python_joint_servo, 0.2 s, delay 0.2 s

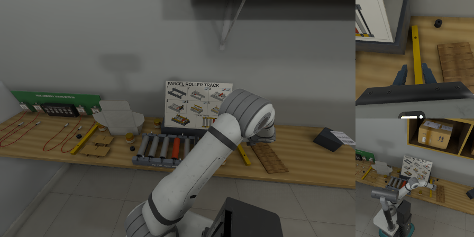R joints 126 41 94 -124 -39 -103, -222 -591 85, 25 -54 -80, -91 -41 0, 37. Torso joints 515. Base. Head -70 39. Camera -48 69 698, 26 -73 -63, -94 -34 0
arm.servo_j([2.194, 0.718, 1.647, -2.163, -0.677, -1.804])
arm.gripper.move(0.037)
torso.move(0.515)
base.move(0.000, 0.000, 0.000)
head.move(-1.226, 0.676)

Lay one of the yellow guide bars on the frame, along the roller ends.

arm.servo_j([2.198, 0.738, 1.617, -2.185, -0.682, -1.792])
head.move(-1.224, 0.677)
